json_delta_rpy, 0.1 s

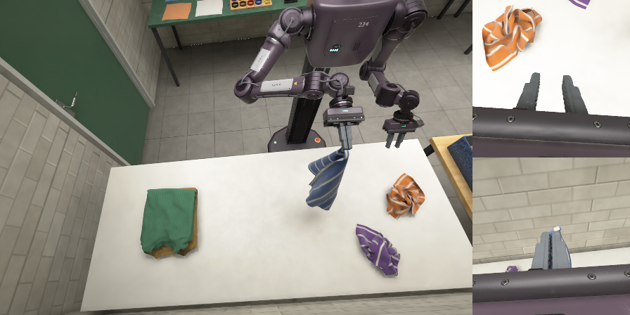R 603 -105 1383, 97 0 -25, 0 -100 0, 2. L 450 235 1085, 50 0 -87, 0 -100 0, 30. Base. Camera 944 -401 2014, -45 -7 -89, 1 100 -9

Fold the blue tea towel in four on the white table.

{"right": {"position": {"x": -0.2, "y": 0.6, "z": 0.4}, "grip": 0.00}, "base": {"forward": 0.0, "left": -0.4, "turn_left": 0.0}}
